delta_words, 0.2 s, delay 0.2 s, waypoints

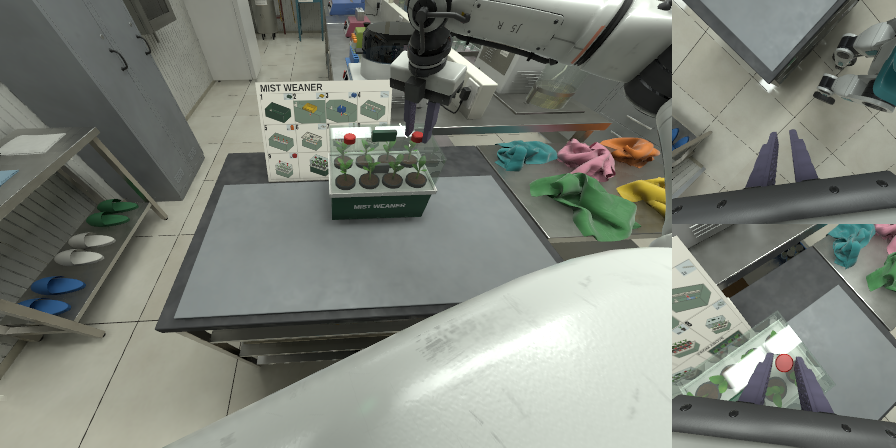R 202 292 518, 23 94 26, 74 0 -68, 36. L -425 238 8, 0 100 0, 83 1 -56, 20. Base. Head -23 52. Camera 529, 0 78 62, 100 0 0

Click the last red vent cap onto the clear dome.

R up 30 near 10 tipaway 0 L down 1 near 1 tipaway 0 B500500500 E501500
